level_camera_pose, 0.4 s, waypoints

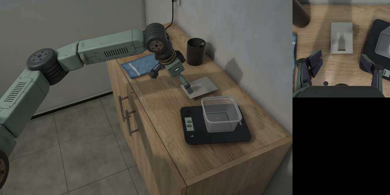R 101 641 721, 39 91 16, 38 0 -93, 105. Camera 714, -4 70 71, 100 6 0
R525660430539591516538500407105

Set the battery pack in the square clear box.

R531673433539591516538500408105
